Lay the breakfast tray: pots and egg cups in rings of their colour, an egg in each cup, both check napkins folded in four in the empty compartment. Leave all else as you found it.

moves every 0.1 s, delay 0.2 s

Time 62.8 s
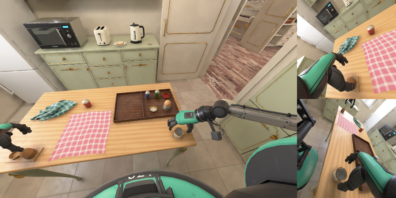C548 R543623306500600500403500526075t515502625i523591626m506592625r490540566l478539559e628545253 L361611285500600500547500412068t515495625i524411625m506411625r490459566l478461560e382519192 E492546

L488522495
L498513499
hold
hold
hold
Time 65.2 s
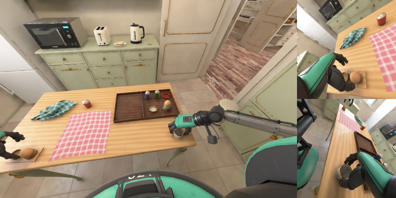C548 R544631306500600500403500526050t515513624i524580626m506578625r490540566l479539560e627552252 L354619282500600500550500413068t515495625i524411625m506411625r490459566l478461560e381522194 E492546

Rt500504500i500494500m500495500
Rt500499500i500494500m501500500
Ri500494500m500501500
Rt500505499i500499499m500498499r500500499l500500499
Rt501511499i500498499m499495499r500500497l500500498
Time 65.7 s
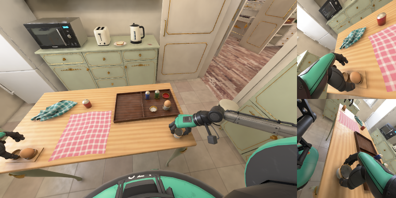C548 R544631306500600500403500526043t515515625i524573626m507574626r490540566l479539560e627552252 L354619282500600500550500413068t515495625i524411625m506411625r490459566l478461560e381522194 E492546

Rt501514498i499497499m500494499l501500497
R500498500t501511499r500500497
R500491500i499494499r500500497l501501497
R500481500m500494498r500500497
R500468501r500500497l500500498
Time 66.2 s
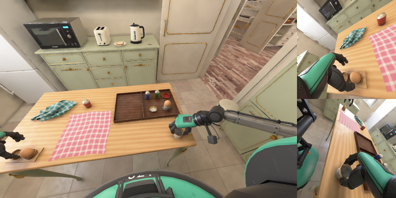C548 R544631306500600500403500526041t515517624i524573625m506574626r490540563l479539557e627551252 L354619282500600500550500413068t515495625i524411625m506411625r490459566l478461560e381522194 E492546

R498458503500501500500t500508499i500496500m500496499r500500497l500500498
R493457509500504500500i500497500l500500498
R487464517500507500500t500509499m500496499r500501498l500501498
R481477525500512500500t501510499i499495499m500495499
R477488531500517500500t501511499m500494499r499501498l500501499
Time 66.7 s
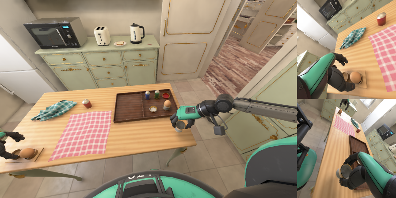C548 R542613309500600500404500529041t515517624i524573626m507573625r490540559l479540553e628540253 L354619282500600500550500413068t515495625i524411625m506411625r490459566l478461560e381522194 E492546

R474495536500519500500l500501499
R472498538500520500500r500501499l500501499
R471500538500520500500t501511498l500501499
R470500538500520499500
R470500538501519499500r499501499
